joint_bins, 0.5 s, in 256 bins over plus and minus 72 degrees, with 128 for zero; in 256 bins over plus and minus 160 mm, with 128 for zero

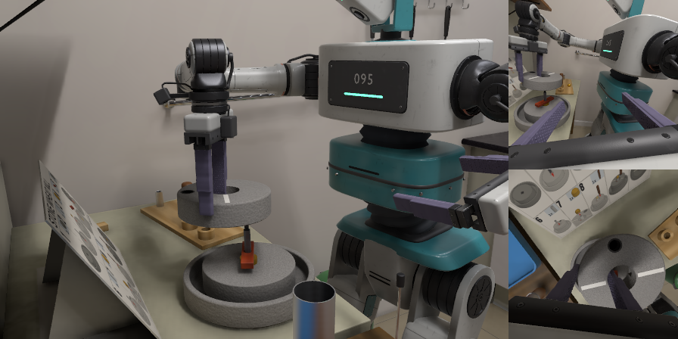R joints 91 23 -79 93 -90 99 121, 472 -67 200, 3 3 -100, -77 -63 -5, 63. L joints -12 51 26 114 -38 103 -51, 248 235 264, -25 -95 -18, -93 19 30, 128. Torso joints 386. Base. Camera 858 605 476, -56 -78 -27, -81 59 -3

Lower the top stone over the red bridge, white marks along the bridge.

128 117 126 123 127 125 149 105 128 128 128 128 127 128 128 255 130 128 128 128
